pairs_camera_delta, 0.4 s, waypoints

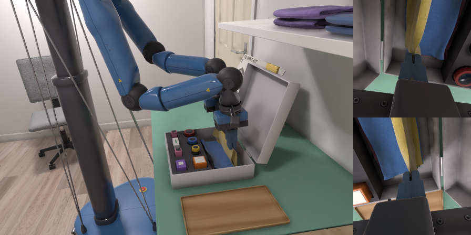R 183 90 759, 13 89 43, 98 -17 5, 2. L 165 30 888, 13 89 43, -98 17 -5, 2. Base. Camera 517, -6 -90 -43

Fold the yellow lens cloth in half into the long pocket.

R: position x=-17 y=+18 z=+7 grip=-2 | L: position x=-17 y=+19 z=+7 rotation rx=+0.0 ry=+0.0 rz=+0.0 grip=-2 | base forward=+0 left=+0 turn_left=+0.0
